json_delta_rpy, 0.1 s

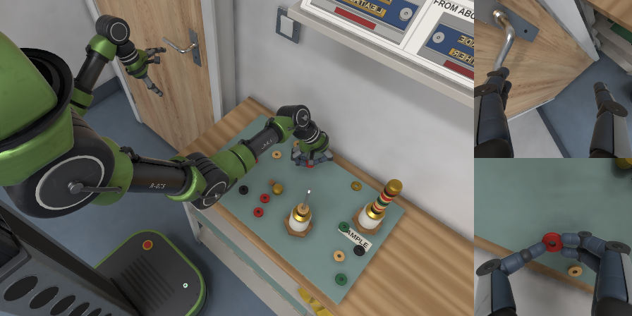R 671 -308 843, 3 -4 -100, -57 82 -5, 20, tips 0 -18 129, 12 19 131, -12 18 131. L 530 258 997, 64 10 -76, -61 -53 -59, 126, tips 0 75 145, 12 -74 147, -12 -74 147. Base. Camera 80 -552 1775, 39 39 -83, 68 -73 -2

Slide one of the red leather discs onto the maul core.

{"right": {"position": {"x": -8.8, "y": -4.8, "z": 19.6}, "rotation": {"roll": 0.0, "pitch": -0.1, "yaw": -0.6}, "grip": 0.04}}
